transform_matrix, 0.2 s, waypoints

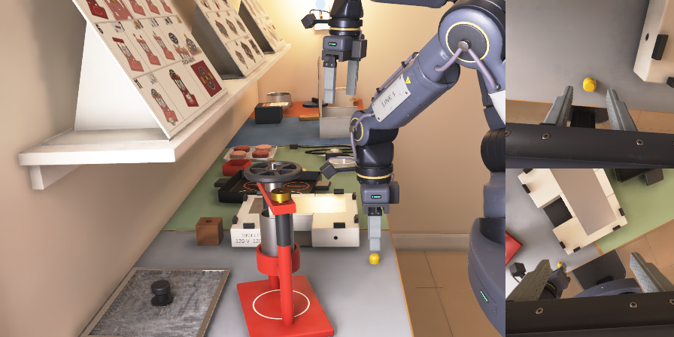R 430 -168 310, 9 -3 -100, -41 -91 -1, 102. L 372 0 50, 0 0 -100, 1 -100 0, 42. Base. Camera 430 1012 500, 16 -95 -28, -99 -15 -7
right matrix: 0.910 -0.405 0.086 0.430 -0.404 -0.914 -0.027 -0.168 0.090 -0.011 -0.996 0.310; gripper: 0.102
left matrix: 1.000 0.006 0.004 0.372 0.006 -1.000 0.003 0.000 0.004 -0.003 -1.000 0.050; gripper: 0.042
base: 0.000 0.000 0.000

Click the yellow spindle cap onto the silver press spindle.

right matrix: 0.863 -0.504 0.026 0.412 -0.504 -0.864 -0.017 -0.218 0.031 0.001 -1.000 0.312
left matrix: 1.000 0.006 0.003 0.372 0.006 -1.000 0.003 0.000 0.003 -0.003 -1.000 0.050
